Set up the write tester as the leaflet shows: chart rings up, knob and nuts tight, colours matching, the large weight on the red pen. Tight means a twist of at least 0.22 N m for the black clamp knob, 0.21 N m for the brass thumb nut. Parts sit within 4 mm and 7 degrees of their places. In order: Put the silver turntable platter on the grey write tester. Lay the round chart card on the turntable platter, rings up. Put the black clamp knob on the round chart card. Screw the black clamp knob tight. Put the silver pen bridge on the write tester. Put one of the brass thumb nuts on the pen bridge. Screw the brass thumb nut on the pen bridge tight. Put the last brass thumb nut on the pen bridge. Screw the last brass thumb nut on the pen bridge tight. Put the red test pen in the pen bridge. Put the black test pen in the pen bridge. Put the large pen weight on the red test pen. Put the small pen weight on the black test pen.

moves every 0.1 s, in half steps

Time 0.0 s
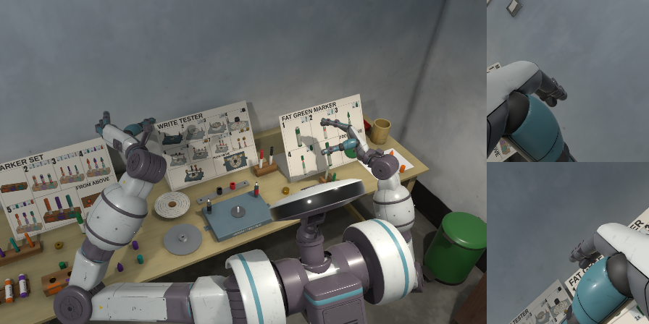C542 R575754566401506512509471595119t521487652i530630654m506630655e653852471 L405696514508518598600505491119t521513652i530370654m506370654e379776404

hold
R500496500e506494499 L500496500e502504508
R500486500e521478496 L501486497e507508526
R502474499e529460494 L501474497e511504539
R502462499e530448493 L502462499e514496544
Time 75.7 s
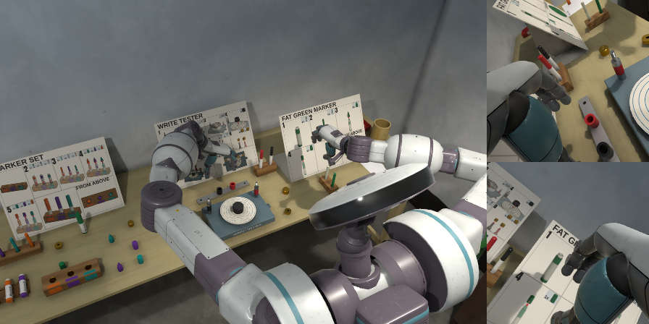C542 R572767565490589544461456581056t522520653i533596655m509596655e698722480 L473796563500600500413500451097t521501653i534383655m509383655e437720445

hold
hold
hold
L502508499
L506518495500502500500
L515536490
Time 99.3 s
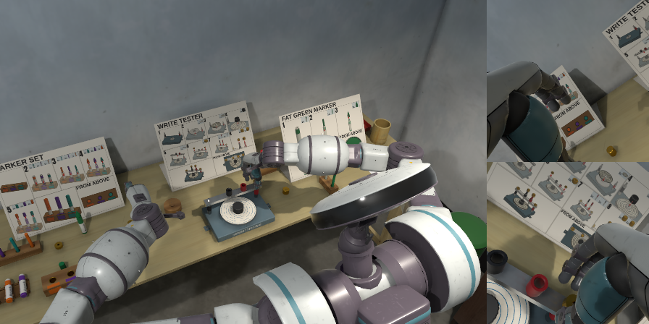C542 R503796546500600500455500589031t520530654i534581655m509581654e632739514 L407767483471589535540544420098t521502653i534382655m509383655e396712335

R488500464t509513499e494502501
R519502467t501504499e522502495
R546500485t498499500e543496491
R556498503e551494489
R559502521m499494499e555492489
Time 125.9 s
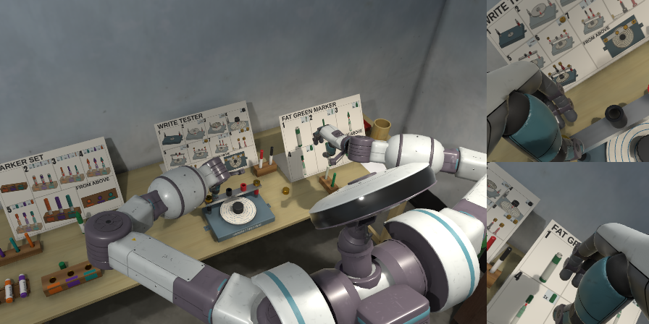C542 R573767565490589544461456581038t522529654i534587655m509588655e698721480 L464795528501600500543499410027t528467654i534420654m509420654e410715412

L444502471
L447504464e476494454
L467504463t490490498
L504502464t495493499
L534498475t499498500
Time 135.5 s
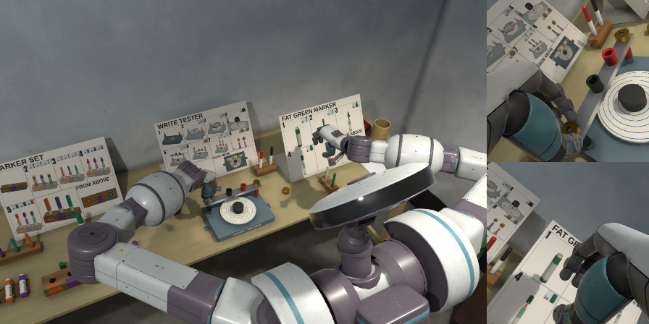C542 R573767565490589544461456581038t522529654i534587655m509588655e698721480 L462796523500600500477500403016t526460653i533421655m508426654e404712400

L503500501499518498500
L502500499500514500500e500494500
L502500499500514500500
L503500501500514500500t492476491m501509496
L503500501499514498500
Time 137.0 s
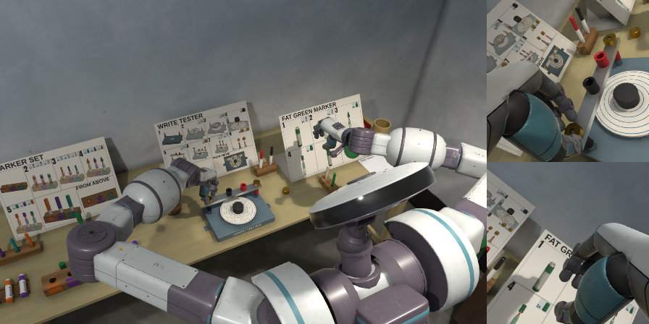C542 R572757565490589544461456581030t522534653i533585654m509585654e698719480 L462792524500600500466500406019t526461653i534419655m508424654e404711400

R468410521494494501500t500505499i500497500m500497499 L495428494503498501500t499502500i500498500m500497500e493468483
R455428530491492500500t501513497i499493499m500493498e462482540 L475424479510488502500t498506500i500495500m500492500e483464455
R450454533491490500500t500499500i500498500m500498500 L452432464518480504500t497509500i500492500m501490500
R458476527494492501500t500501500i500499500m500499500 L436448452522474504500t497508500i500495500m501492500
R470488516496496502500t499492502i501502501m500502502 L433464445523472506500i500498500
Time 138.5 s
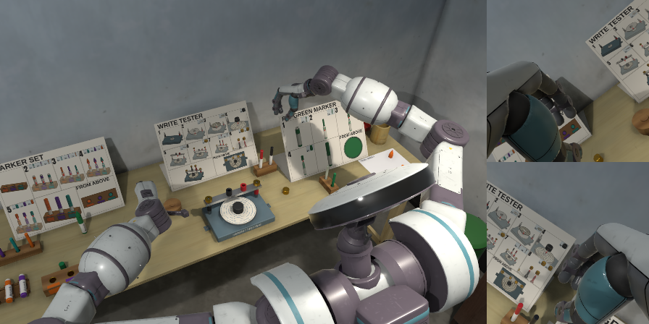C542 R532745590481598497438490578028t521534653i534582655m509582655e657714509 L412767487474590535534543416038t521471653i534413655m509413654e395714339

R448552539475488500500 L457500470503482501500
R461564529482492500500 L475500482503488501500
R478570518489496501500 L488500490
R489566510
R497564504500498500500e494520501
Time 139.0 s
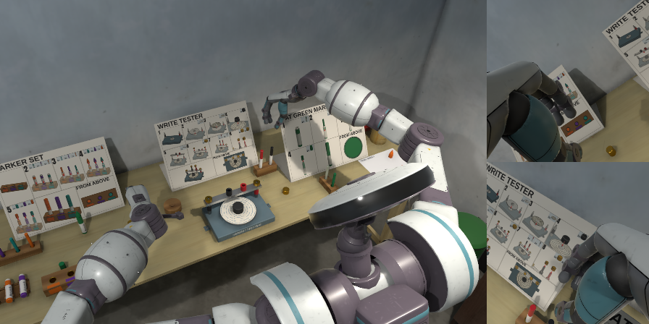C542 R525761595482597484433500575028t521534653i534582655m509582655e642720514 L407767484472589535540544419038t521471653i534413655m509413654e396714334

R498560501
R500560500
R500560500
R500548500
R500532500
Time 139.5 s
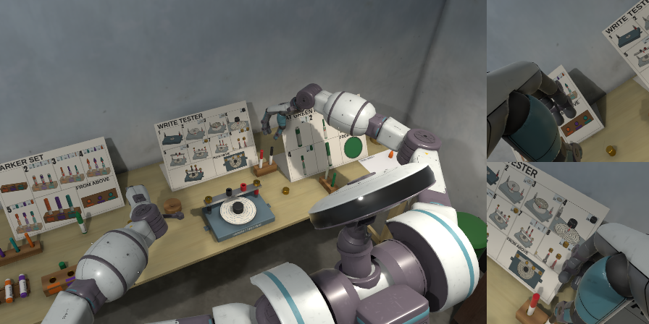C542 R525775595482597484433500574028t521534653i534582655m509582655e641726514 L407767484472589535540544419038t521471653i534413655m509413654e396714334

R500514500
hold
hold
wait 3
R503500501
hold
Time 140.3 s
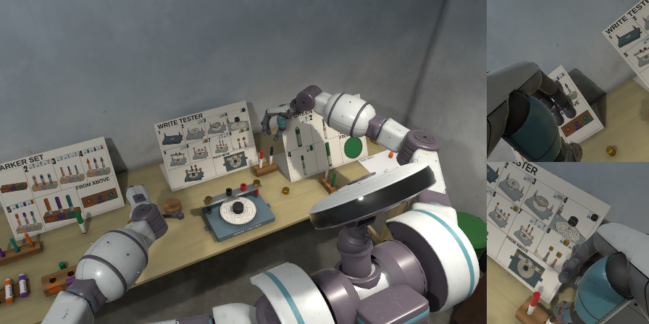C542 R525776595482597484433500574028t521534653i534582655m509582655e641727513 L407767484472589535540544419038t521471653i534413655m509413654e396714334

hold
hold
R494508497
R484516490
R470530482
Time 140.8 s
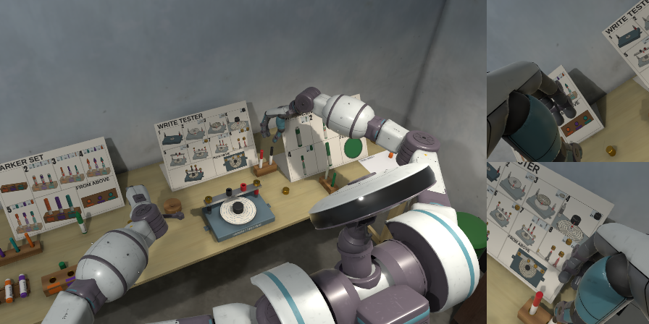C542 R523778594482597484433500574028t521534653i534582655m509582655e641728514 L407767484472589535540544419038t521471653i534413655m509413654e396714334

R463540477
R462550475497500499500e480518501
R467554479e480516501
R477552487e487518500
R489550492e493520499
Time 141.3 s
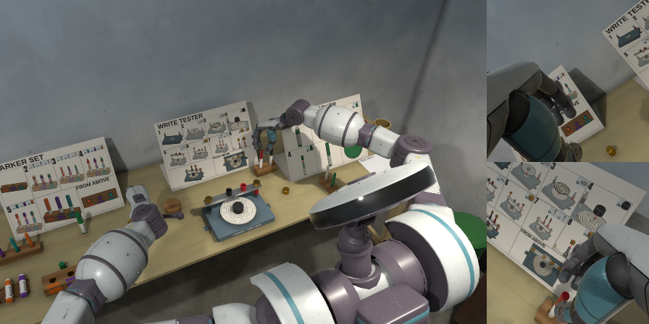C542 R515791589483597483433501574028t521534653i534582655m509582655e636732514 L407767484472589535540544419038t521471653i534413655m509413654e396714334

R498540496
R500528500
R500516500
hold
hold
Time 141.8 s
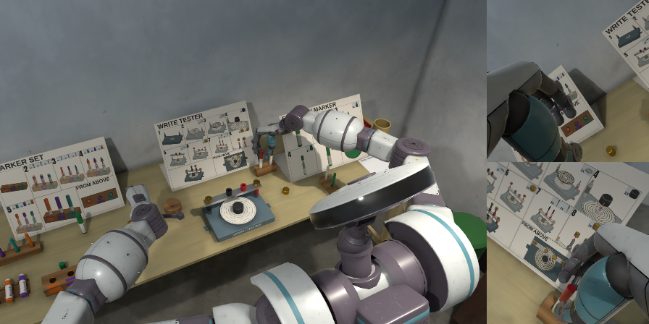C542 R515796589482597483433501574028t521534653i534582655m509582655e636735514 L407767484472589535540544419038t521471653i534413655m509413654e396714334

hold
Rt500503500i500497500m500498500
Rt500506500i500494500m500494500
Ri500494500
Rt500505500i500493500m500494500
Rt500505500i500493500m500494500
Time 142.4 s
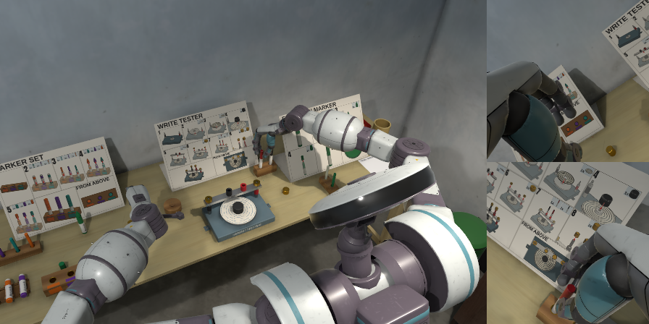C542 R515796589482597483433501574016t521539653i534575655m509576655e636735514 L407767484472589535540544419038t521471653i534413655m509413654e396714334

Rt500505500i500493500m500494500
Rt500505500i500493500m500494500
Rt500505500i500493500m500494500
Rt500501499i499498499m500499499
Rt500505498i499498498m500498498
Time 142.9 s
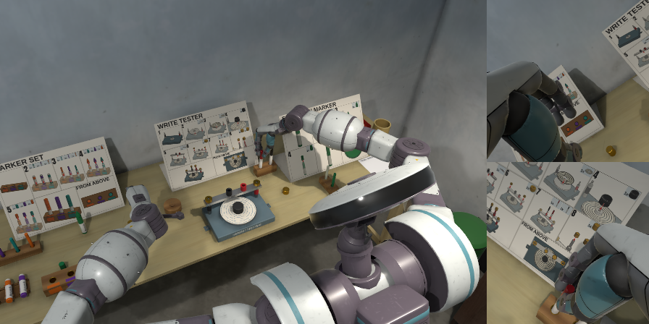C542 R515795589482597483433501574004t522544654i534566656m509570656e636735514 L407767484472589535540544419038t521471653i534413655m509413654e396714334

R500500500t501509497i499498498m500497497
R500490500
R500478500i499497499
R500454500t500507498m499495498
R500434500
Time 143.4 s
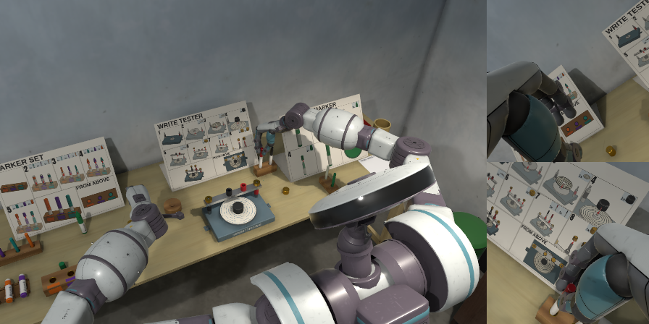C542 R515791589482597483433501574003t522546653i534567654m509571654e636733514 L407767484472589535540544419038t521471653i534413655m509413654e396714334

R500412500i499496499e505460504
R500400500e503452505
R496392497500498500500e503450505
R492396489500498500500e500458504
R484412470502500499500e505462502
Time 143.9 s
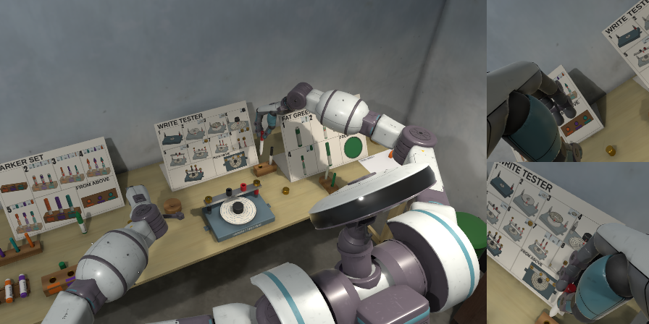C542 R515767588482597483432500574002t521546653i533567655m508570654e637723515 L407767484472589535540544419038t521471653i534413655m509413654e396714334

R476426454504500500500e509466500
R476460449e507478501
R479478459503500501500t500508497
R486492473t500509497m500495498
R490496481t501510497i499495498m500494498
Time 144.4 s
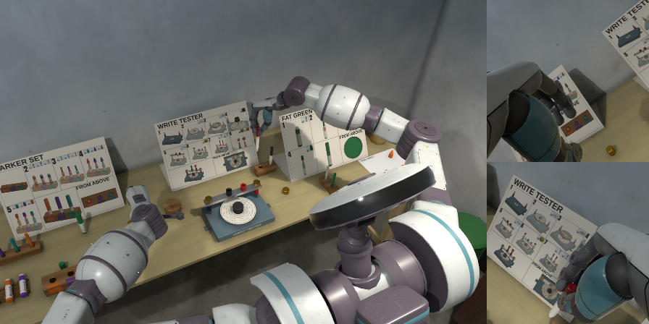C542 R509756578482597487433498574002t521546652i533567655m508570654e639718515 L407767484472589535540544419038t521471653i534413655m509413654e396715334

R486496473502498499500t501508498m500495498
R477496456t500506499i500497499
R466496434504500500500t500506498m500496498
R459502418506500499500
R454508407508500498500t500508498m500495498e494496501
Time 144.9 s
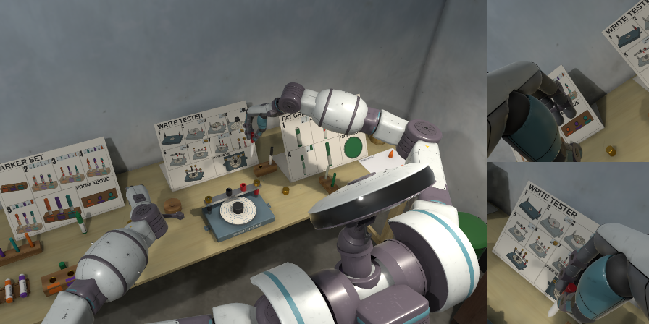C542 R503756565482598490433496574002t521546653i534566654m509570655e639717515 L407767484472589535540544419038t521471653i534413655m509413654e396714334

R453514405506500499500t500509497m500494497e486498503
R458516416507500501500t501510497i499496498e486502503
R466518430e484506504
R475512452503498501500
R484506470t500509497
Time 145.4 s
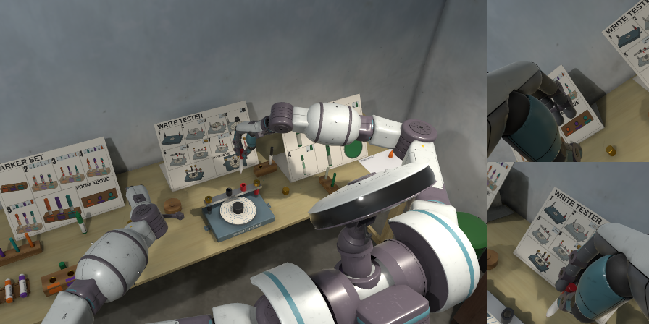C542 R493759546482598495432492573001t522546653i534566654m509570655e636718516 L407767484472589535540544419038t521471653i534413655m509413654e396714334

R493502486500500500500t500507497i499498499
Rt500505499i499498500m499495498
R500500500
Rt500506499
R502502499t500507498i499497499m500495498
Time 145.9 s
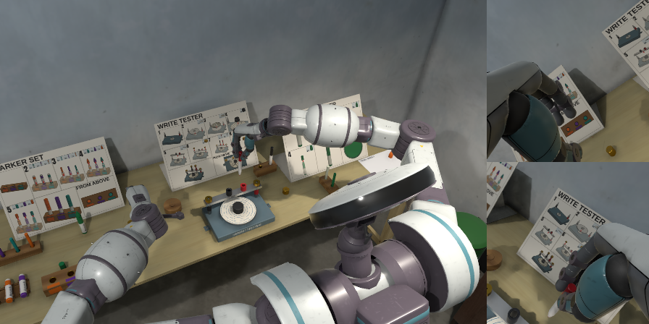C542 R493759544482598495432492573002t521546653i534566655m509570655e635718516 L407767484472589535540544419038t521471653i534413655m509413654e396714334

R505506493501500497500
R509512486
R513520477501500497500
R515526472498500496500
R511530478
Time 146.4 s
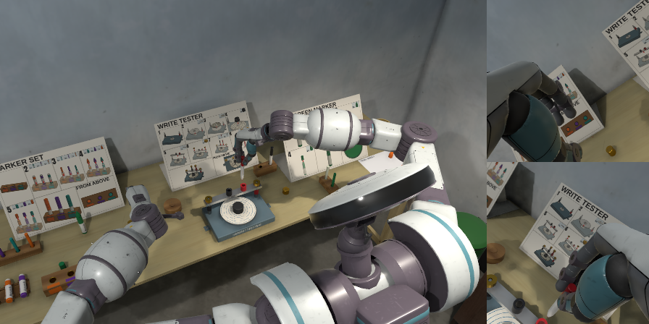C542 R495763540485599495432493573002t522546653i534566655m509570655e637720515 L407767484472589535540544419038t521471653i534413655m509413654e396714334

R503530489
R501532497
R500534500
R500540500e499514498
R500548500e499514498
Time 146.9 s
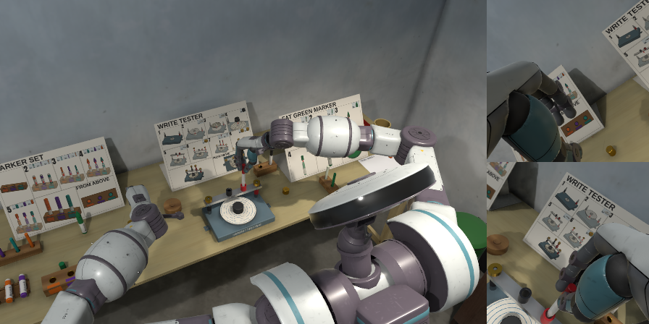C542 R496772539485599495432494573002t522546653i534566655m509570655e638724515 L407767484472589535540544419038t521471653i534413655m509413654e396714334

R500554500
R501556502
R501546502
R500532500
R501516497
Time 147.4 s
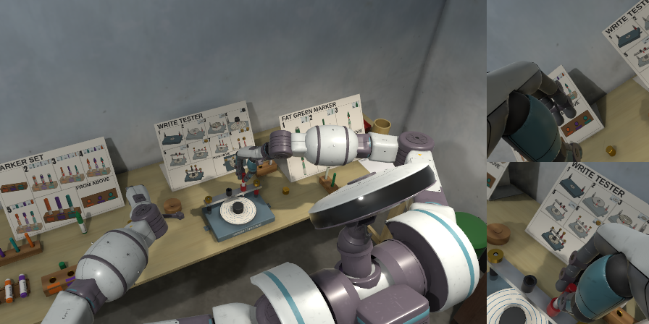C542 R496783539485599494432494573002t522546653i534566655m509570655e638729514 L407767484472589535540544419038t521471653i534413655m509413654e396714334

hold
R500500500502500499500
Rm499494497
hold
hold
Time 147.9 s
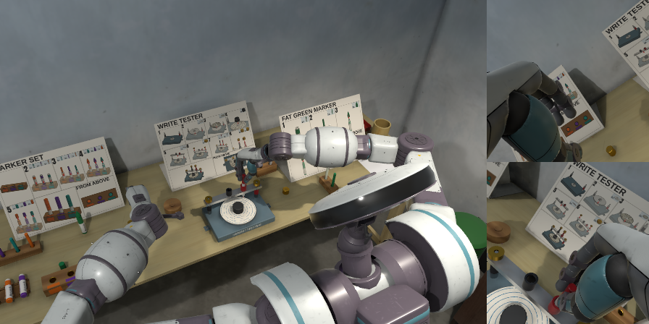C542 R496784539485599495432494573002t522546653i534566655m508570654e638730514 L407767484472589535540544419038t521471653i534413655m509413654e396714334

R500502500
R500504500
R500508500
R500510500
R500510500
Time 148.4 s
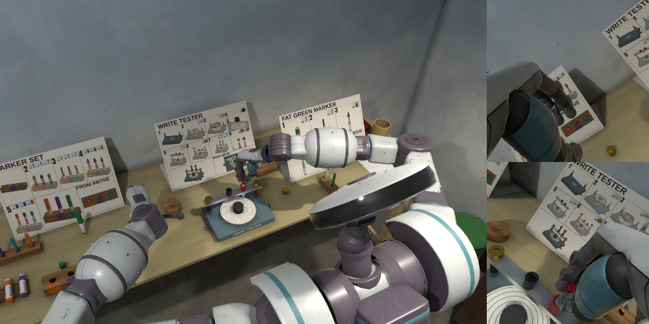C542 R496786539485599495432494573002t522546653i534566655m508570654e638730514 L407767484472589535540544419038t521471653i534413655m509413654e396714334

R500510500
R500508500
R500508500
Rt499508497m500494497
R500500500t499509497m500493497
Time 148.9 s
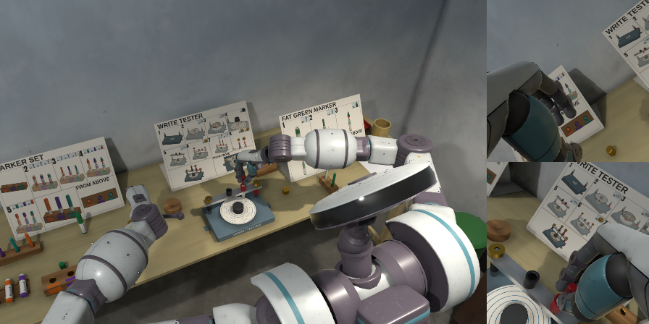C542 R496787539485599495432493573001t522547653i534566655m508570654e638731514 L407767483472589535540544419038t521471653i534413655m509413654e396714334

hold
hold
hold
hold
hold
R501502502t499507498m500494498 L506500508t500499500i500502500m500501500
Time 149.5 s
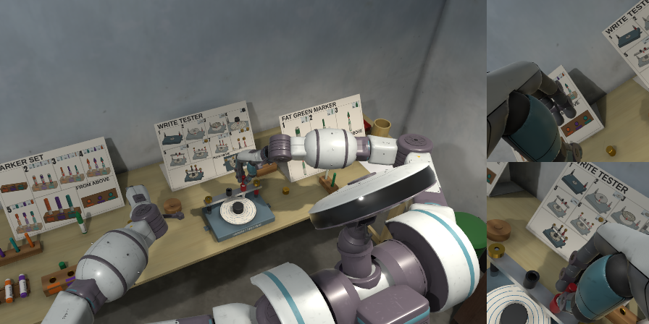C542 R496786539485599495432494573001t521547653i534566655m509570654e638731514 L407767484472589535540544419038t521471653i534413655m509413654e396714334

R501500502t500502499i500499499m500498499 L516500518502502499500t500496500i500505500m500504500
R501490502t500499500i500501500m500501500 L535500536
R500476500 L552500552503504496500t500499500i500501500m500499500
R500448500t500499500i500501500m500501500 L567498569502506495500t500495499i499503499m500502499
R505428502t500499500i500501500m500501500 L575498578502506495500t499500500i500501500m500501500e496502595
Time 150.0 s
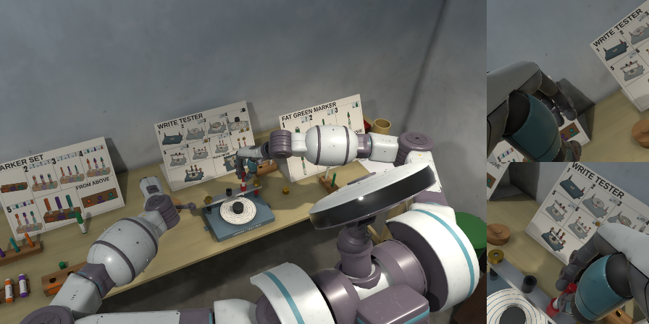C542 R496780539485599495432494573004t521545653i534567654m509572655e638729514 L419767496476590537538544419029t522466653i533418654m509416654e395716346

R531422511505504502500t500497500i500504500m500503500 L578500581502506495500t500499500i500501500m500500501e500500604
R563436521513510502500t500493500i501511500m500507499 L581500582503508494500t500496500i500503500m500502500e504500602
R592460529520514503500t500490500i499515500m500511499e583482477 L583502581503508492500t500500501i500499500m500501500
R604474534522516502500t500490501i500511500m500509500e592488470 L581500582501508493500t500499500i500501500
R610482537524518503500i499507500e595492462 L581500582500508491500t500502500i500498500
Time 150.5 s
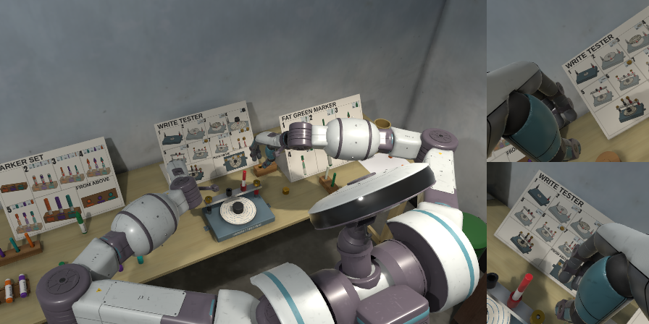C542 R515767546483598511440481578028t521534653i534582654m509583654e653723510 L439767517483591539535543417027t521465653i534419655m509418654e396716372

R609488536523518501500t500497500i500502500e593498458 L579504583499508489500t500501500
R607488536523516501500e591496454 L578506584498510488500
R607488536522516502500 L577508582497510486500
R607488536519516501500 L577508582497510486500
R607492536518516500500 L578508581495510487500e538510591
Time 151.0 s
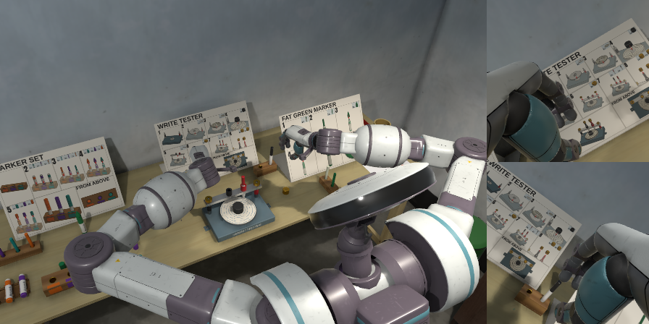C542 R542764556484594531453465581031t521533653i534584655m509583654e676722498 L460769538497593537533536413028t521466653i533418654m509418654e403718397

R606496539516516501500 L578508581494510485500e538500586
R607498541513516500500 L577508582494510485500e543500586
R609502540511516499500 L575512583493512483500e545506582
R607498541511516499500 L576512584492512481500e552506581
R608504538509516500500 L575514583492512480500e555504579
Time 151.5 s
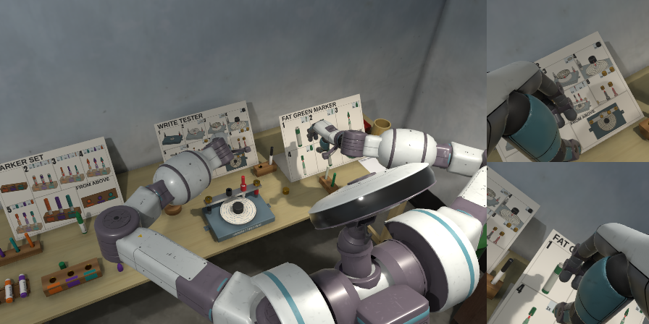C542 R569763567490589543464456582031t521533653i534584655m509583654e693720485 L480772558514594530529525407028t521466653i533418654m509418654e414718419

R608506538506516499500 L575516583490512481500e560506579
R609510540504514498500 L575518583489512479500e564508579
R605508542502514499500 L576518584488512477500e570510578
R605510542502514499500 L573518584488512477500e577514577
R605510540501516497500 L570520581488512477500e584524574
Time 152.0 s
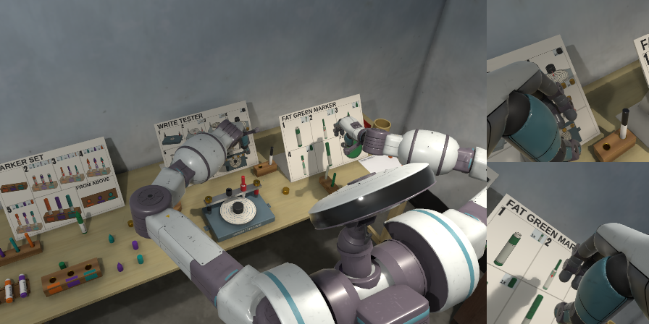C542 R597765578496588547474454585031t521533653i534584655m509583654e705717472 L501776579535592516521509403028t521466653i533418654m509418654e432720440

R595510536501514497500 L560518572489512479500e582528566
R579506531502512499500 L549516560491510482500
R559508521502508499500 L535514540494506489500
R536502513502504499500 L520508526497502495500
R516500505 L508502511500500496500
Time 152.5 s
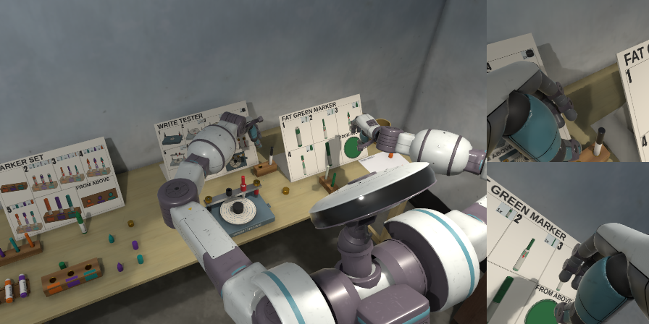C542 R613767584501588547480454586031t521533653i534584655m509583654e709715466 L512779590546589507515500401028t521466653i533418654m509418654e449726452

hold
hold
hold
R500500500
hold
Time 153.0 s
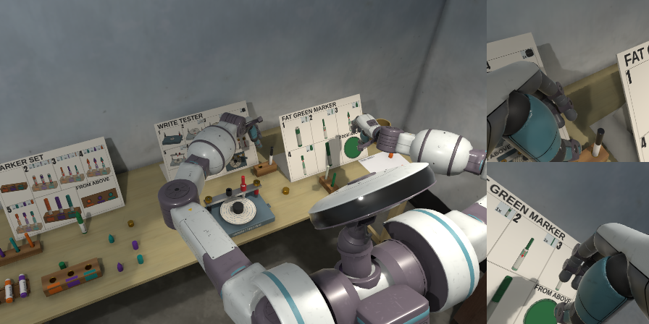C542 R613767584501588548480454586031t521533653i534584655m509583654e709715465 L512779590547588507515500401028t521466653i533418654m509418654e449727453

L504502503
L511506503
L529514508
L548520513499502503500
L560530516e544506524
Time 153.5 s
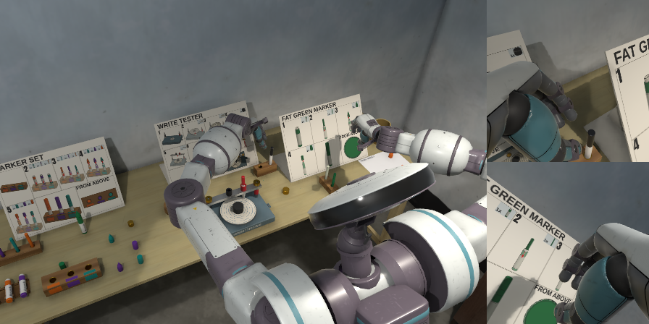C542 R613767584501588548480454586031t521533653i534584655m509583654e709715465 L518782592546588506514500401028t521466653i533418654m509418654e453728455

L559536514e543510522
L544542511e535518515
L526546507e525524509
L508544503e515522503
L503534501e509520500
